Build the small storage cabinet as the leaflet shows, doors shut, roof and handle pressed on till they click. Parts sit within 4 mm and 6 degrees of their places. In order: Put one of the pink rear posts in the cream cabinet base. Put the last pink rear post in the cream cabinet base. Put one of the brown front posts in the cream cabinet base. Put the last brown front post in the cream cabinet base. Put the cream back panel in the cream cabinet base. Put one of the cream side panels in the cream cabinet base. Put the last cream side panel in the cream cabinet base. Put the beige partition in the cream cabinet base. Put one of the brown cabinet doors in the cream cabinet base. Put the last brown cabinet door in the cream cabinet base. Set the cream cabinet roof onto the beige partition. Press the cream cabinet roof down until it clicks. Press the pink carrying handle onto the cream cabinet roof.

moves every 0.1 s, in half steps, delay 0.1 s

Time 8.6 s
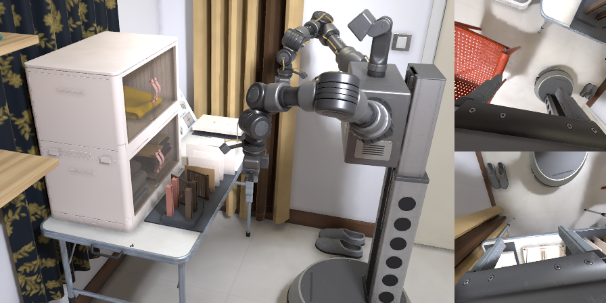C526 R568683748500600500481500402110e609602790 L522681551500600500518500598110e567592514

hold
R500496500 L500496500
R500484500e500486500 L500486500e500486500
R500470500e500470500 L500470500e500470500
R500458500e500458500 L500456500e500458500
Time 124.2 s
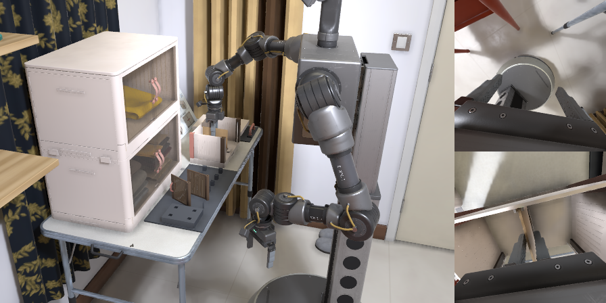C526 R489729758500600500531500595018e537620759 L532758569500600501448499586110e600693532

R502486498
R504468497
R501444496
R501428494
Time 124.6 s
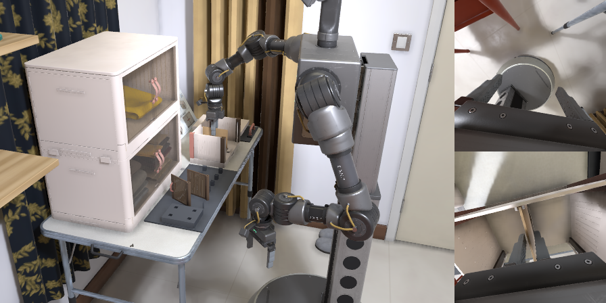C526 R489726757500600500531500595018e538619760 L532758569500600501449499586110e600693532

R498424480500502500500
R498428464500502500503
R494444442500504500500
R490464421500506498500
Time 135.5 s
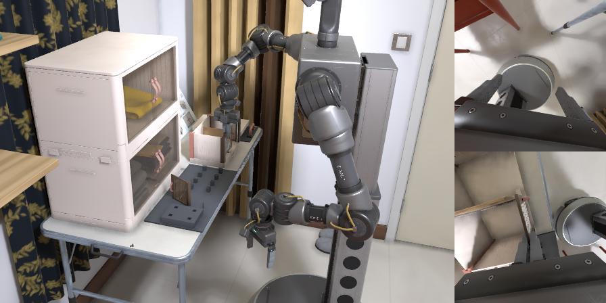C526 R503721732500600501594500466003e541614762 L532758569500600501449499586110e600693532

R500520500502500500500
R500516500
R500510500500498500500
R500506500500496500500
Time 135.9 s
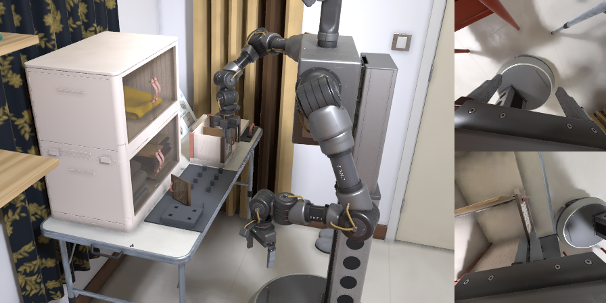C526 R503726732500600501594500466003e540617761 L532758569500600501448499586110e600693532

R500504500500494500500
R500504500500494500500
hold
hold
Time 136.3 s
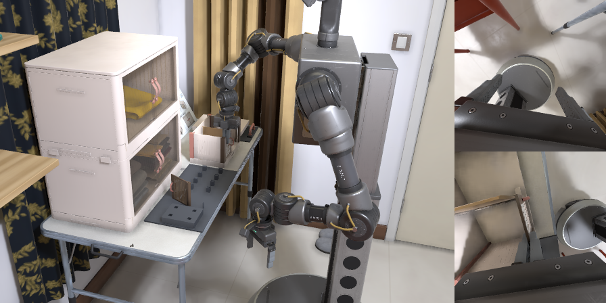C526 R503726732500600501595500469003e540618761 L532758569500600501449499586110e600693532

R500500500
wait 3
R500500500500500500514
hold
hold
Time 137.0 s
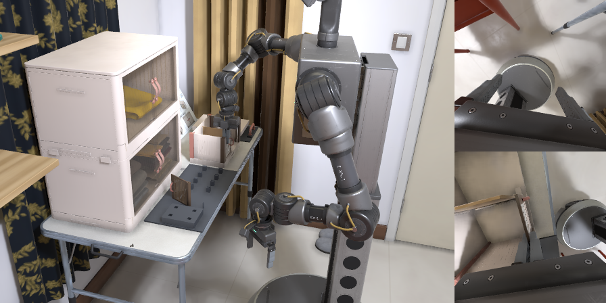C526 R503726732500600501595500470003e540618761 L532758569500600501448499586110e600693532

hold
hold
R500482500
R500458500
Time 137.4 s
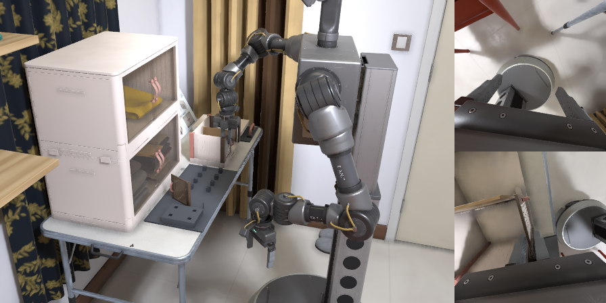C526 R503726732500600501595500470017e540618761 L532758569500600501448499586110e600693532

R499436494
R496426487502498500500
R488430470502496500500
R477440451500494498500
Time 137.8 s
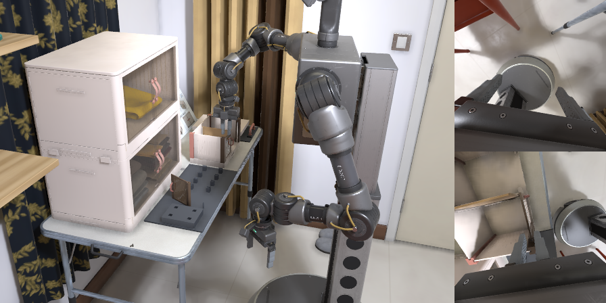C526 R503713730500600502596501470017e542612763 L532758569500600501448499586110e600693532

R469458430500490498500e443472467
R462476413500488500503e428482450
R456490402500484500500e416494438
R455498398500484498500e415504434
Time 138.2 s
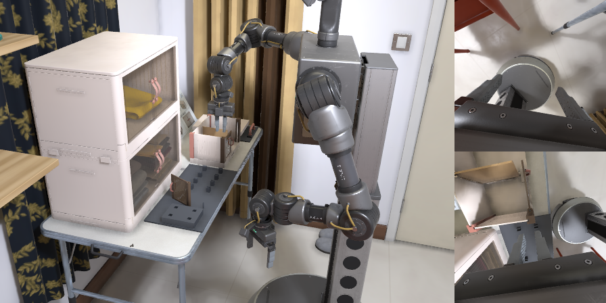C526 R496705715500600501598500478020e531606756 L532759569500600501448499586110e600693532

R455500396500480498500e417504423
R457502396500476500500e423504420
R453500397498472500500e429502419
R455498396498468500503e434500416
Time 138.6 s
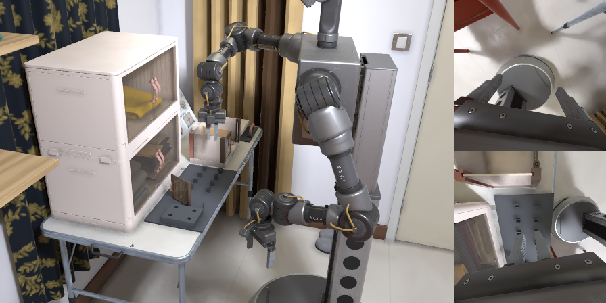C526 R487705693500600502600500493020e514607741 L532758569500600501449499586110e600693532

R455500396498462500500
R455500396500458500500
R455500394500454500500
R455500394498450500500
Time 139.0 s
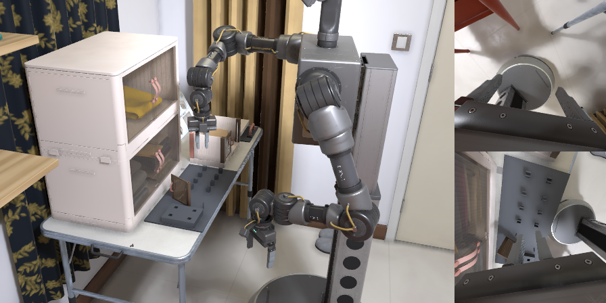C526 R477705672501600501598499521023e502607722 L532758569500600501449499586110e600693532

R455502396498446500500e461496397
R456504400500444502503e468492390
R459510408500448502500
R465522417498454500500
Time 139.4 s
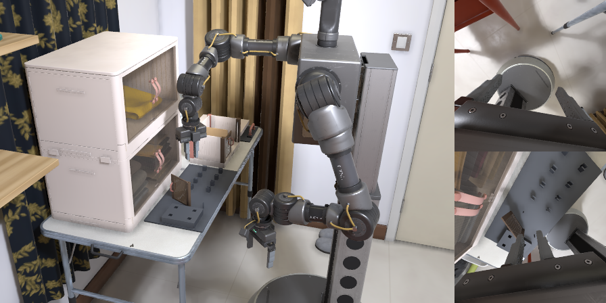C526 R468706650500600501582499557026e494607699 L532758569500600501449499586110e600693532

R473538438498464500500
R481548465500478502500
R491548483500490502500
R497540494
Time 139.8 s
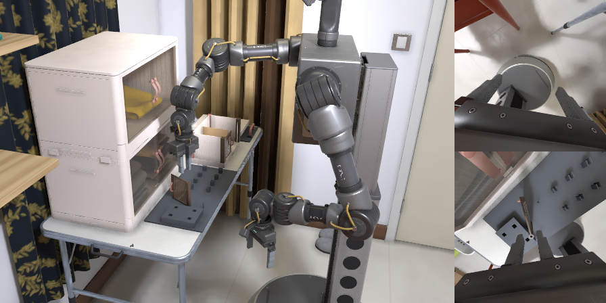C526 R463714639500600501568499574026e492612683 L532758569500600501449499586110e600692532

R500526500
R500514502
hold
hold
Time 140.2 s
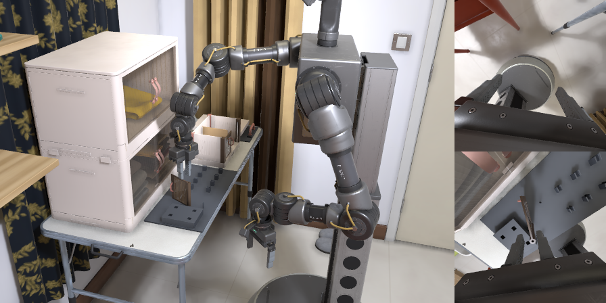C526 R463719638500600501567500574026e492616681 L532758569500600501449499586110e600692532

hold
R500512500500498500500
R500526500
R502534500
R502532500
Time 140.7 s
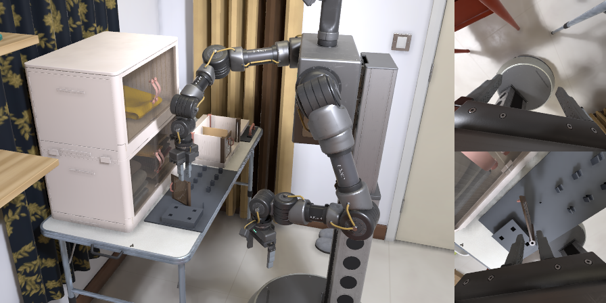C526 R463722638500600501567500575026e492618680 L532758569500600501448499586110e600692532

R502532500498500500500
R500532500
R500530500
R500520500
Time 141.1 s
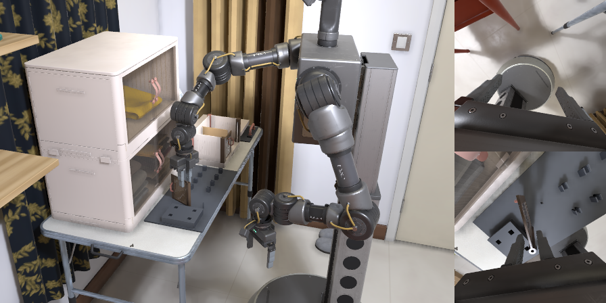C526 R464729638500600500567500574026e493624679 L532758569500600501448499586110e600692532

R502512500
R500504500
hold
R500498500500500500474
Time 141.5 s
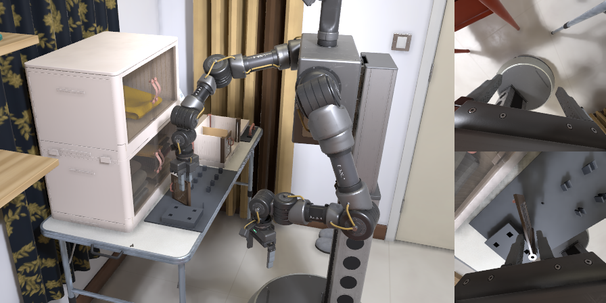C526 R463732638500600500567500574026e494626678 L532758569500600501449499586110e600692532

hold
hold
hold
hold
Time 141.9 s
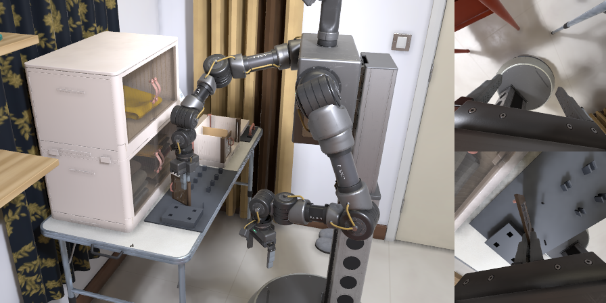C526 R464732638500600500567500575003e494626678 L532758569500600501449499586110e600692532

hold
R500476502
R500448502
R501426504
R507414505500498498500e492430524
